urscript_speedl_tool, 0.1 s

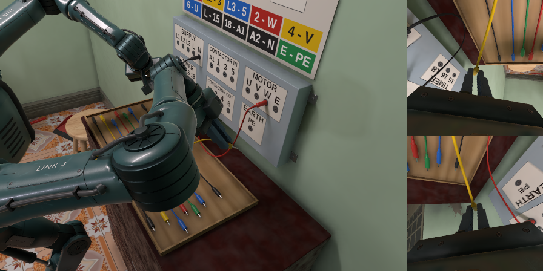R 70 430 530, 62 78 -7, 33 -18 92, 11. L -133 457 850, 20 78 59, -98 20 7, 11. Base. Camera 1465, 3 62 79, 100 -5 0

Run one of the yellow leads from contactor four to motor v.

speedl(in_tool([-0.028, 0.035, -0.115, -0.56, 0.15, -0.39]), a=5) # right
rq_move(255) # right
speedl(in_tool([0.102, -0.108, -0.103, 0.60, 0.13, 0.41]), a=5) # left
rq_move(255) # left
set_base([0.000, 0.000, 0.00])
